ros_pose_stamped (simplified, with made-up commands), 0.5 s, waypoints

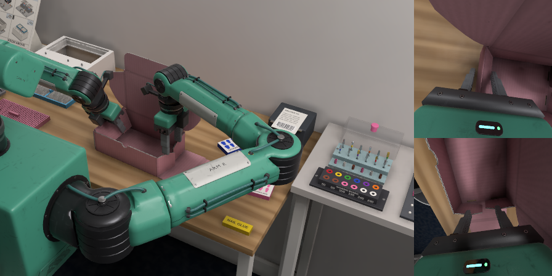R 543 -112 77, 0 0 -100, 100 0 0, 57. L 572 105 38, 45 -8 -89, -7 -100 5, 37. Base. Camera -449 -711 993, 71 35 -61, 47 -88 4
right_pose: {position: {x: 0.5430, y: -0.1119, z: 0.0774}, orientation: {x: 0.707, y: 0.708, z: 0.000, w: 0.001}}
right_gripper: {position: 0.0566}
left_pose: {position: {x: 0.5717, y: 0.1050, z: 0.0383}, orientation: {x: 0.971, y: -0.031, z: 0.235, w: 0.033}}
left_gripper: {position: 0.0374}
base: {forward: 0.0000, left: 0.0000, turn_left: 0.000}

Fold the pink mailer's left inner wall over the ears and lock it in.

right_pose: {position: {x: 0.5425, y: -0.1128, z: 0.0675}, orientation: {x: 0.706, y: 0.708, z: -0.004, w: 0.000}}
right_gripper: {position: 0.0574}
left_pose: {position: {x: 0.5781, y: 0.1086, z: 0.0331}, orientation: {x: 0.954, y: -0.025, z: 0.300, w: 0.005}}
left_gripper: {position: 0.0370}
base: {forward: 0.0000, left: -0.0001, turn_left: 0.000}
